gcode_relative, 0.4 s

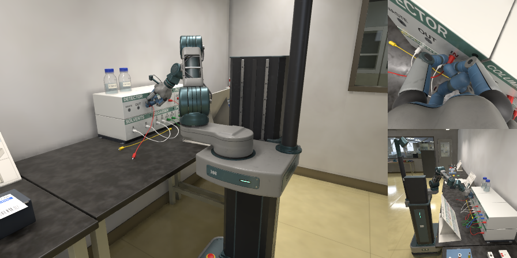R -204 -627 988, 16 -66 -73, -96 5 -26, 0, tips 0 -26 160, 3 0 151, 0 -13 138, 23 0 98. Base. Camera 811 331 1250, -80 -53 -29, -55 84 -2

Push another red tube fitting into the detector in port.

G91 G1 X1.6 Y6.2 Z0.0 A0.4 B-0.2 C0.6 S0.4
